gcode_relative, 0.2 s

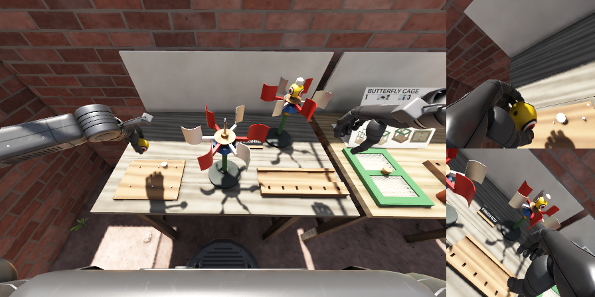R 342 -336 321, -1 0 -100, 99 16 -1, 46, tips 15 16 124, 20 77 125, 4 77 125, -13 78 122, -28 80 109. L 445 317 188, 0 0 -100, -94 -33 0, 49, tips 15 -16 124, 21 -80 126, 4 -79 125, -12 -74 122, -28 -77 109. Base. Head 0 50. Camera 68 0 617, 64 0 -77, 0 -100 0

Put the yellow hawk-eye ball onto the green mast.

T1 G91 G1 X0.3 Y-0.1 Z-0.2 A0.0 B0.0 C0.0 S45.5
T2 G91 G1 X-1.4 Y-30.4 Z42.0 A0.0 B0.0 C0.0 S34.4
